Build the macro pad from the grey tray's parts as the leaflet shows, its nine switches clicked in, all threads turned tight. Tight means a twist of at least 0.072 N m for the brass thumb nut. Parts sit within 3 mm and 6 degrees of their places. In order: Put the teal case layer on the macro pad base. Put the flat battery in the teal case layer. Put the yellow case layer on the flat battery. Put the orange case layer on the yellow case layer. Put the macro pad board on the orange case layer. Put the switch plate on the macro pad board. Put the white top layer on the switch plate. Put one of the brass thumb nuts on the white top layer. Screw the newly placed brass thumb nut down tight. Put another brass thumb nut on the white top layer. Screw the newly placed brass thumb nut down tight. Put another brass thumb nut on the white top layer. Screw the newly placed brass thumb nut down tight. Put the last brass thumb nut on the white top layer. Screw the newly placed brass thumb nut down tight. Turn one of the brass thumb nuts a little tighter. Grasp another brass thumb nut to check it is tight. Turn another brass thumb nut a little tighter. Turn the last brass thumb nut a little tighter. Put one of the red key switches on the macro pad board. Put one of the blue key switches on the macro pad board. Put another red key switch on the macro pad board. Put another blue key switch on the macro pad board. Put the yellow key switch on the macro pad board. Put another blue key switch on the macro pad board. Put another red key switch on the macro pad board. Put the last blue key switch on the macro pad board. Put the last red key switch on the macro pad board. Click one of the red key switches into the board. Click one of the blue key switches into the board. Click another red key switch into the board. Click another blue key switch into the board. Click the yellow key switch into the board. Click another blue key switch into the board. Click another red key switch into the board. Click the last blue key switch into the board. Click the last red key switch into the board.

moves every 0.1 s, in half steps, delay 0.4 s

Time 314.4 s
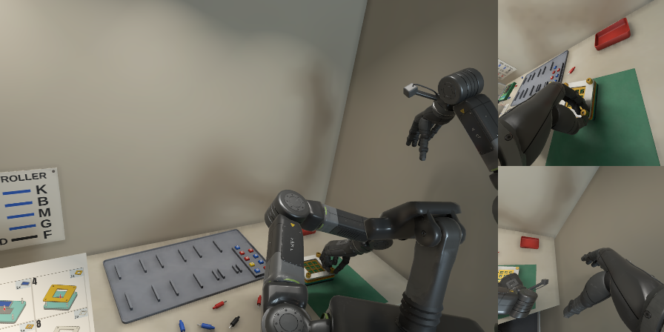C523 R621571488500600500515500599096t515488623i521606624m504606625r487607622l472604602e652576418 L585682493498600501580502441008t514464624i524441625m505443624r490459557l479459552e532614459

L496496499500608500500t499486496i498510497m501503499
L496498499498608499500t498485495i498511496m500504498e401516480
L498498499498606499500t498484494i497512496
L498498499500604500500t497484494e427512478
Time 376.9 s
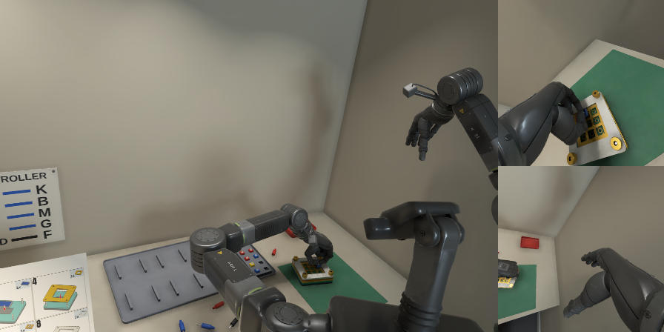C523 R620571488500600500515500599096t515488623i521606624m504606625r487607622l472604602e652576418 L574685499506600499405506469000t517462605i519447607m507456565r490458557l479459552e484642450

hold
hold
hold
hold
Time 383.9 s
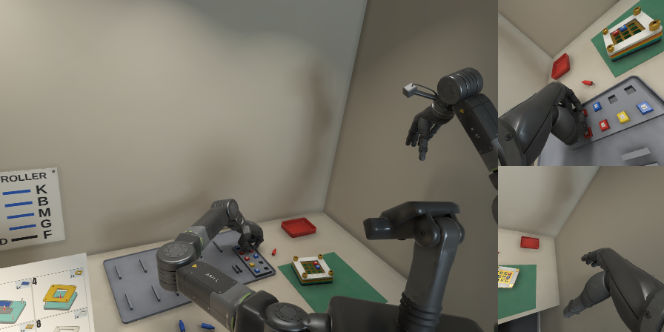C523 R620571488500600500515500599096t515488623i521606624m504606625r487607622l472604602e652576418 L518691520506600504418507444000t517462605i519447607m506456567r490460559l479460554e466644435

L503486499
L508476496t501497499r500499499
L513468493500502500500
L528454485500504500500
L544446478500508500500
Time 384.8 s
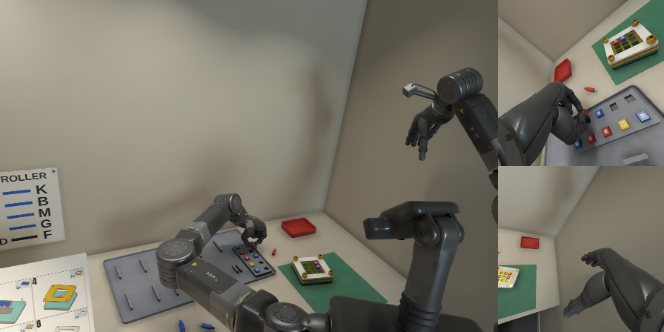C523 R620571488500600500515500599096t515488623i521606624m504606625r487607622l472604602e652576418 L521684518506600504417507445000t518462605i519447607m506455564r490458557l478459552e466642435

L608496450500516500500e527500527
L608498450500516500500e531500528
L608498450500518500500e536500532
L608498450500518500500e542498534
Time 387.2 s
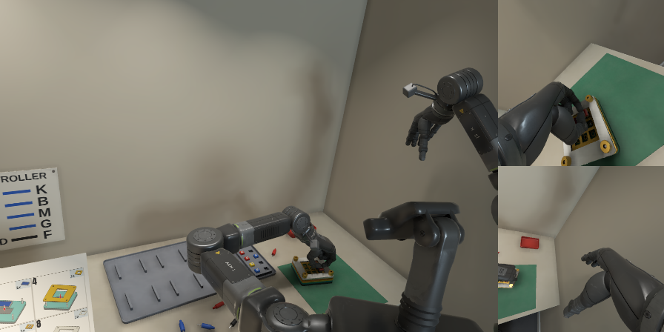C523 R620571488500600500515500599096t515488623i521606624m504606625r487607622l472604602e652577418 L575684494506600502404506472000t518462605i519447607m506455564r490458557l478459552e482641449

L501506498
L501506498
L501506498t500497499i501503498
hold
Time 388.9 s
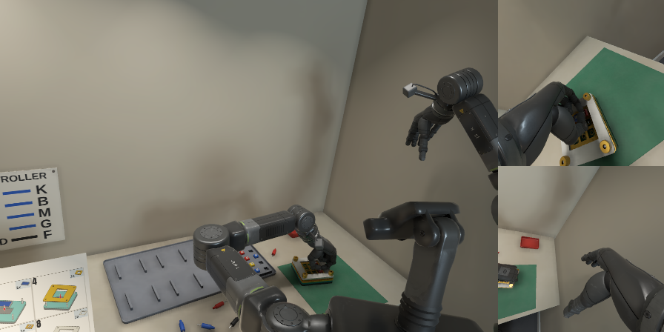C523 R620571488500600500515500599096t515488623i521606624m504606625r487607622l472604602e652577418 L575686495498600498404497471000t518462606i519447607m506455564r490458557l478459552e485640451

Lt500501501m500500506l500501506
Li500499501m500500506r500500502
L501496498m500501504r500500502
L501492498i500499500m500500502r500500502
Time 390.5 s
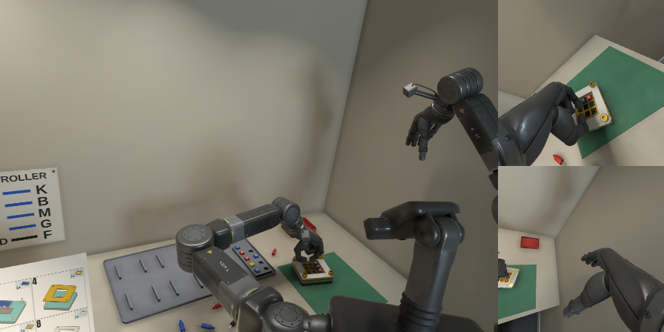C523 R620571488500600500515500599096t515488623i521606624m504606625r487607622l472604602e652576418 L560678494500600499407500462002t518466607i519440608m506457574r490460566l479461559e474637443

L418524496503486497500
L439532496501490498500
L461528496500494500500
L482520499500496500500
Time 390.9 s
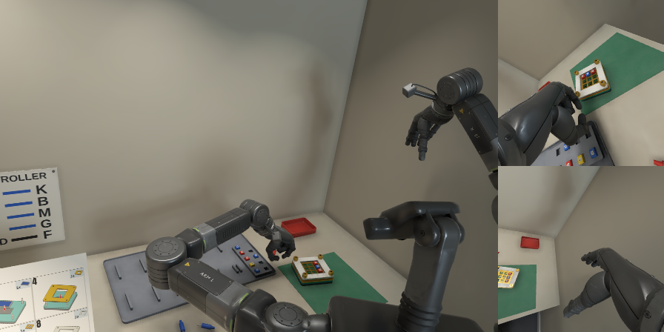C523 R620571488500600500515500599096t515488623i521606624m504606625r487607622l472604602e652577418 L537678494504600502413505451002t518466607i519440608m506457574r490460566l479461559e460638427

hold
hold
hold
hold
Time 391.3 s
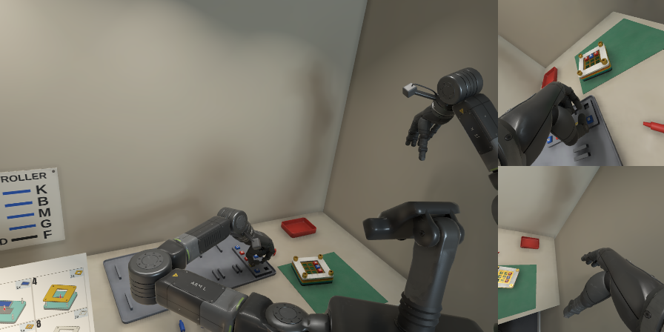C523 R620571488500600500515500599096t515488623i521606624m504606625r487607622l472604602e652577418 L523684493506600504417507444002t518466607i519440608m506457574r490460566l479461559e454639418

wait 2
L503504499
L503512499502500501500
L501520498
L501522498
L501518498
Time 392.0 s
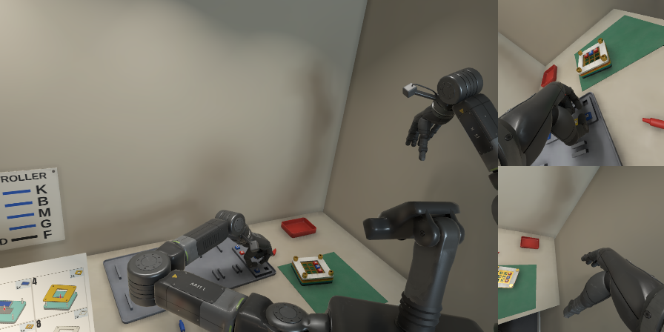C523 R620571488500600500515500599096t515488623i521606624m504606625r487607622l472604602e652577418 L523685493506600504418507444002t518466607i519440608m506457574r490460566l479461559e454640417

L503510499
hold
hold
hold
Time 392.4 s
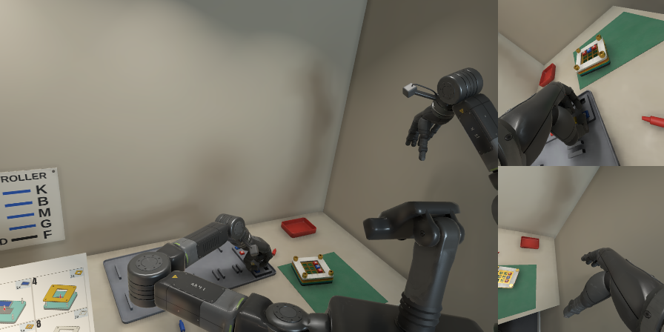C523 R620571488500600500515500599096t515488623i521606624m504606625r487607622l472604602e652577418 L523689493505600504418507444002t518466607i519440608m506457574r490460566l479461559e454641417

Lt500496500i500504500
hold
Li500505500
Lt500501501i500505500
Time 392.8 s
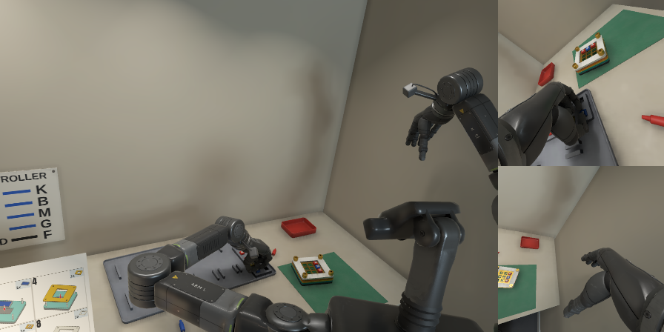C523 R620571488500600500515500599096t515488623i521606624m504606625r487607622l472604602e652576418 L523690493505600505418507444002t518465606i519440608m506457574r490460566l479461559e454641417

Lt500501500i500502499
Lt501499498i501503498m500500497r500500497l500500497
hold
Lt501497499i501503499m500500497r500500497
Lm500500497r500500497l501499498
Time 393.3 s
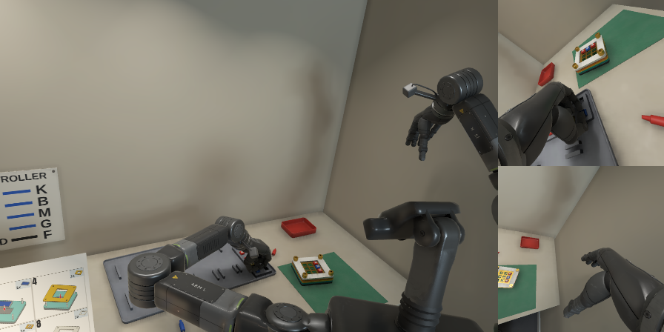C523 R620571488500600500515500599096t515488623i521606624m504606625r487607622l472604602e652577418 L523690493506600505418507444000t517463606i519444608m506457574r490460566l479461559e454641417

Lm500500497l501499498
Lt500497499i500502499m500500497r500500497l501499498
Lm500500497r500499497l500500498
Lm500500497l500500498
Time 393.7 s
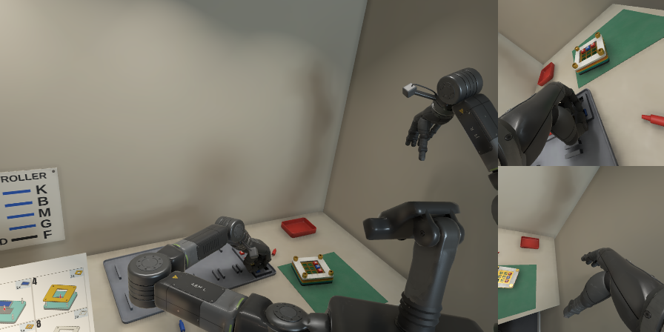C523 R620571488500600500515500599096t515488623i521606624m504606625r487607622l472604602e652577418 L523691493506600504418507444000t518462605i519447606m507456571r490460563l479461557e454641417

hold
Lm500499498r500499499l500499499
L501496498l500499499
hold
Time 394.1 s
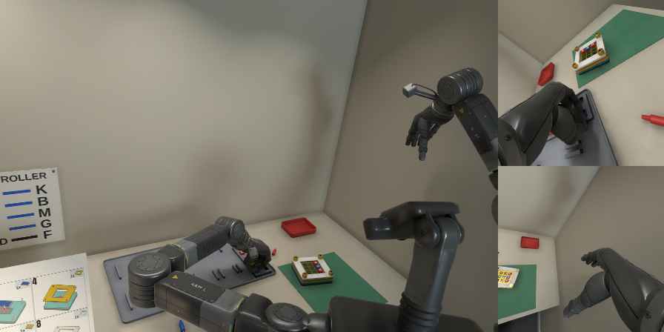C523 R620571488500600500515500599096t515488623i521606624m504606625r487607622l472604602e652577418 L523691493506600504418507444000t518462605i519447607m507456567r490460560l479459554e454641417

hold
Li500503499r499499499
L501496498
L501494498
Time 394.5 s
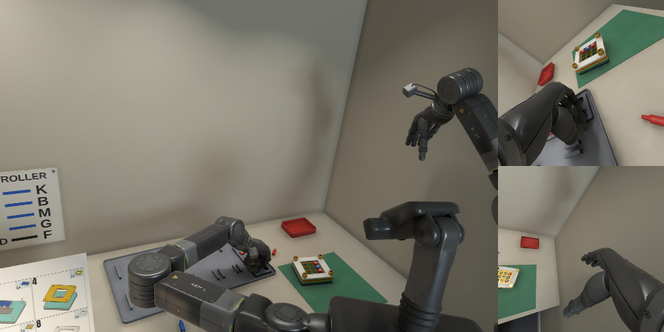C523 R620571488500600500515500599096t515488623i521606624m504606625r487607622l472604602e652577418 L523691493506600504418507444000t518462605i519447607m507455565r490459558l478459552e454641417

L503490499
L503486499
L505478497500502500500
L516466501500504500500
L532452504500506500500
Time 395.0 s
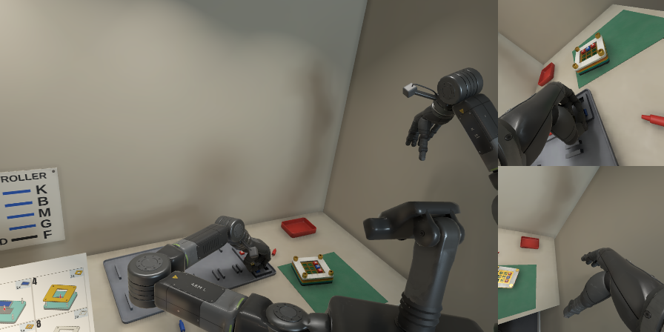C523 R620571488500600500515500599096t515488623i521606624m504606625r487607622l472604602e652577418 L523690493505600504418507444000t518462605i519447607m507455564r490458557l478459552e454641417

L556448509500510500500e524488543
L577452513500514500500e536486559
L599466518500520500500
L609484519500522500500
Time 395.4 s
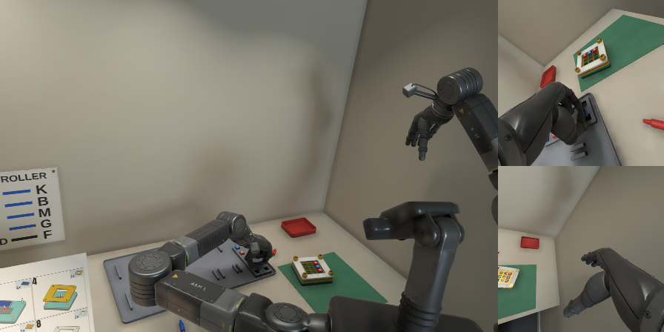C523 R620571488500600500515500599096t515488623i521606624m504606625r487607622l472604602e652576418 L524685494506600504417507445000t518462605i519447607m507455564r490458557l478459552e454640418

L616494519500522500500
L614500518500522500500
L604506517500520500500e574502567
L588514514502516501500
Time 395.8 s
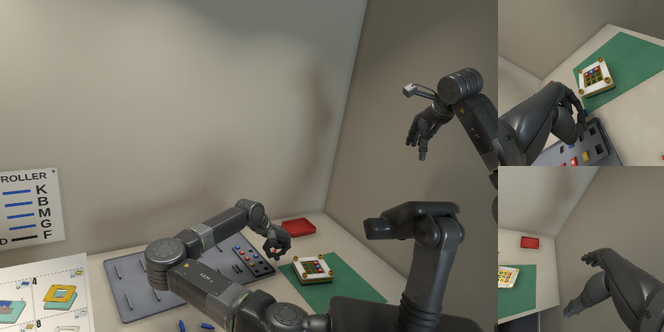C523 R620571488500600500515500599096t515488623i521606624m504606625r487607622l472604602e652576418 L540678497506600503411507455000t518462605i519447607m507455564r490458557l478459552e461638428

L560518510502510501500
L534520504501506498500
L515516500
L504512499
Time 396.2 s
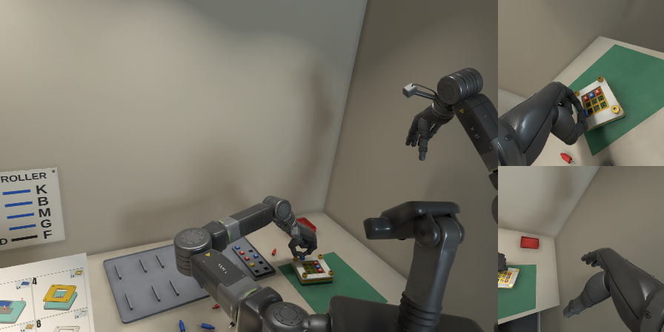C523 R620571488500600500515500599096t515488623i521606624m504606625r487607622l472604602e652576418 L562679501506600502405506468000t518462605i519447607m507455564r490458557l478459552e475639443

L501506498502500501500
hold
hold
hold
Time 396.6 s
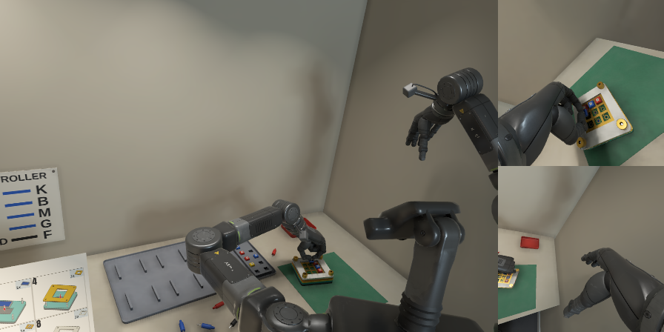C523 R620571488500600500515500599096t515488623i521606624m504606625r487607622l472604602e652576418 L568683502507600502404507472000t518462605i519447607m507455564r490458557l478459552e481641448

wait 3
L503500499
L503502499497498501500
L502504501497496501500
L500504500497496501500
L501506498
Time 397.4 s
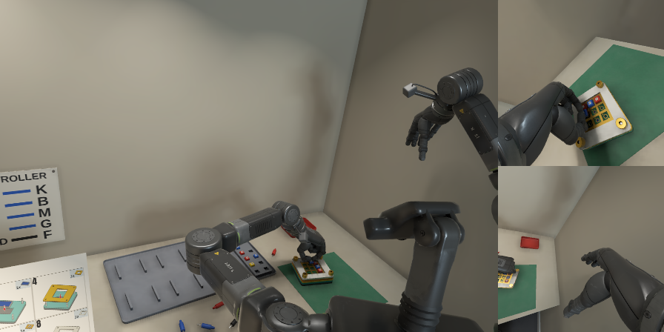C523 R620571488500600500515500599096t515488623i521606624m504606625r487607622l472604602e652576418 L568684502507600502404507472000t518462605i519447607m507455564r490458557l478459552e481642448

L501506496
L503506497
hold
L503500499
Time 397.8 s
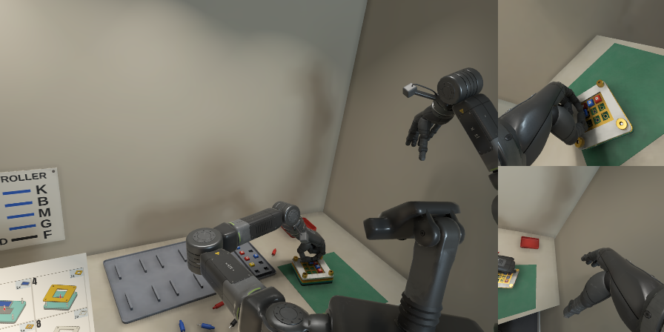C523 R620571488500600500515500599096t515488623i521606624m504606625r487607622l472604602e652576418 L568685503506600501405506470000t518462605i519447607m507455564r490458557l478459552e482642448

hold
hold
L501498498
hold
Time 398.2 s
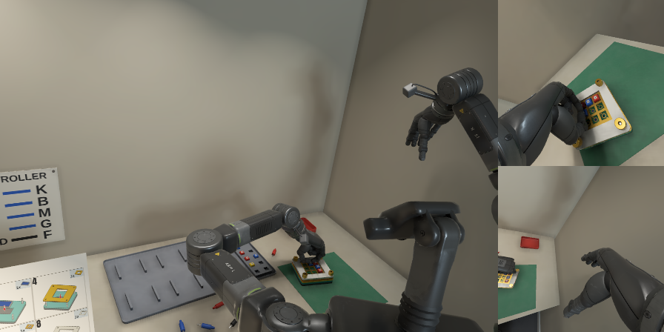C523 R620571488500600500515500599096t515488623i521606624m504606625r487607622l472604602e652576418 L568686503506600501405506470000t518462605i519447607m507455564r490458557l478459552e482642448

hold
hold
Lt500498500
Lt500499500i500501500
